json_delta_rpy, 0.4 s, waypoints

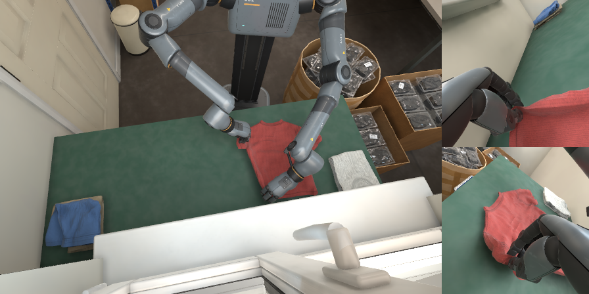R 525 -55 75, -1 -1 -100, -9 100 -1, 0, tips 16 43 121, 24 56 124, 6 56 124, -13 51 121. L 764 72 53, 19 -21 -96, -65 70 -28, 0, tips 18 -45 121, 25 -58 124, 6 -56 124, -13 -52 121. Base. Camera 952 -110 974, -38 -2 -93, -8 100 1

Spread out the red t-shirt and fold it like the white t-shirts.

{"right": {"position": {"x": -2.8, "y": 30.8, "z": 20.9}, "rotation": {"roll": -1.2, "pitch": -0.2, "yaw": 0.5}, "thumb": {"thumb_x": 6.1, "thumb_y": 29.1, "thumb_z": -16.1}, "index": {"index_x": -2.0, "index_y": -19.6, "index_z": -9.1}, "middle": {"middle_x": 0.0, "middle_y": -10.6, "middle_z": -5.1}, "ring": {"ring_x": -0.1, "ring_y": 0.3, "ring_z": 0.4}}, "left": {"position": {"x": -0.2, "y": 0.7, "z": 2.0}, "rotation": {"roll": -1.1, "pitch": -0.7, "yaw": -0.9}, "thumb": {"thumb_x": 4.4, "thumb_y": -26.0, "thumb_z": -14.3}, "index": {"index_x": -2.0, "index_y": 20.7, "index_z": -9.3}, "middle": {"middle_x": 0.0, "middle_y": 8.9, "middle_z": -4.2}, "ring": {"ring_x": -0.1, "ring_y": 0.1, "ring_z": 0.0}}}
